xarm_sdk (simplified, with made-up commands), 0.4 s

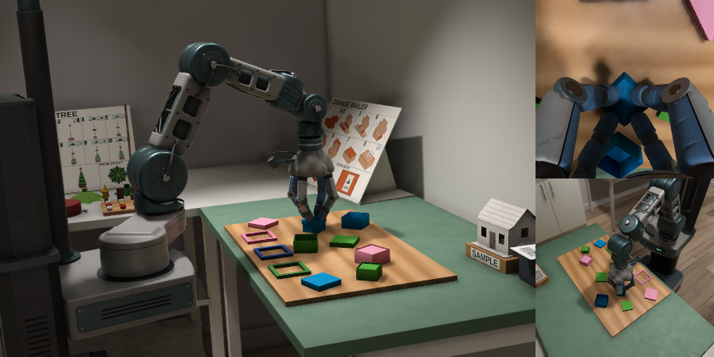R 557 120 60, -1 0 -100, 85 52 -1, 26, tips 0 -22 158, 21 0 158, 0 23 158, -24 0 158. Base. Camera -341 -1416 535, 44 87 -21, 89 -46 -6
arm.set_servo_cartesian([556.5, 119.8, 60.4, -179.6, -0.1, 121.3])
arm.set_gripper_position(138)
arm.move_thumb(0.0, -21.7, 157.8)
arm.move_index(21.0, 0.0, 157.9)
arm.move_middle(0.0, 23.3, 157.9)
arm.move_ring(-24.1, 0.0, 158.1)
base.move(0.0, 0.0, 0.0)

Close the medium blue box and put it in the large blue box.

arm.set_servo_cartesian([556.9, 120.1, 52.9, -180.1, -0.2, 121.3])
arm.set_gripper_position(60)
arm.move_thumb(0.0, -17.8, 156.3)
arm.move_index(15.4, 0.0, 155.4)
arm.move_middle(0.0, 17.6, 154.9)
arm.move_ring(-16.9, 0.0, 155.1)
